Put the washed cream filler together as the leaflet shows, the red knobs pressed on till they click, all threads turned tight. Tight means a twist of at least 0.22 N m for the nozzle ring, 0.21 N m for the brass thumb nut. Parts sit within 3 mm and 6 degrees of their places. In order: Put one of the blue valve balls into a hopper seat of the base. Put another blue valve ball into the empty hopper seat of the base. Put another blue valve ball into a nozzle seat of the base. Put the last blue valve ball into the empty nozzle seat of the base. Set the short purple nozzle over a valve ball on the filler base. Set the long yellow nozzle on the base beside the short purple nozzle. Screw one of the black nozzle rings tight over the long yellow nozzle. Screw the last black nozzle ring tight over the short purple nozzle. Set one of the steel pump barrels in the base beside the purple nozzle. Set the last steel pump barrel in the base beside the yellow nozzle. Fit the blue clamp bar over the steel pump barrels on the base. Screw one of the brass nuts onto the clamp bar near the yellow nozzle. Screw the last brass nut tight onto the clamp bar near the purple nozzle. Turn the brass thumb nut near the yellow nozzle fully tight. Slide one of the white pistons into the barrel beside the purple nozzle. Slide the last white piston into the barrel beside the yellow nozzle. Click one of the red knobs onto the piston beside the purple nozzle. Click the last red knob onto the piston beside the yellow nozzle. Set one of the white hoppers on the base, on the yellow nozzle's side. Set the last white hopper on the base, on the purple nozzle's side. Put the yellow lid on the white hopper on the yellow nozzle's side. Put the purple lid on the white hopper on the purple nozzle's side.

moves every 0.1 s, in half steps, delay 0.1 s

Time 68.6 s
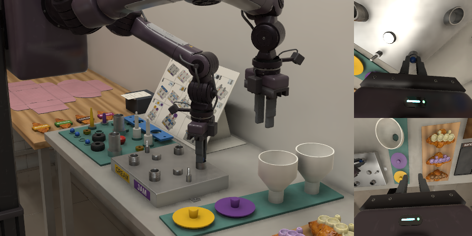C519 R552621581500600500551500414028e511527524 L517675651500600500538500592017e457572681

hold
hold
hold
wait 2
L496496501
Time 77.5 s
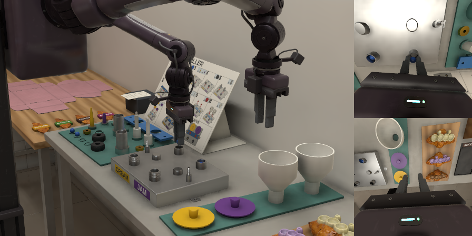C519 R552621581500600500551500414028e511527524 L500672679500600500461500592017e440570708

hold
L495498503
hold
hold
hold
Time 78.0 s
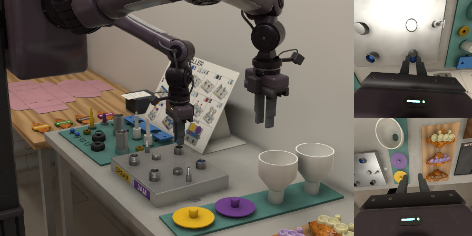C519 R552621581500600500551500414028e511527524 L500672679500600500461500592017e440570708

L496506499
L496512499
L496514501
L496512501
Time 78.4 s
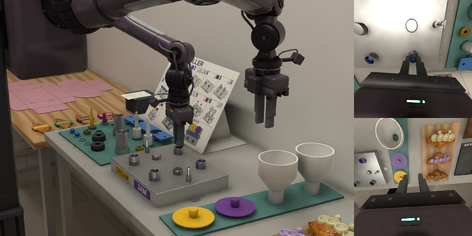C519 R552621581500600500551500414028e511527524 L500674679500600500461500592017e440571708

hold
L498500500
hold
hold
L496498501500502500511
